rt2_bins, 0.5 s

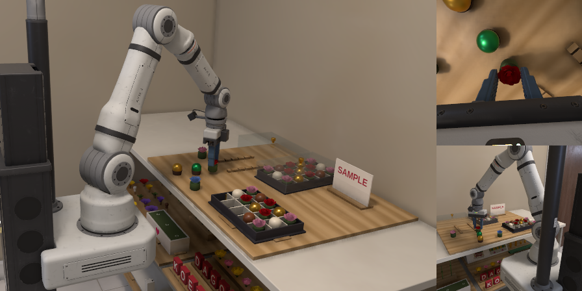R 476 182 841, 0 0 -100, 71 70 1, 35. Base. Camera -265 -1177 1404, 46 83 -31, 88 -47 6

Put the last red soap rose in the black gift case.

0 115 78 158 128 128 128 183 128 128 128
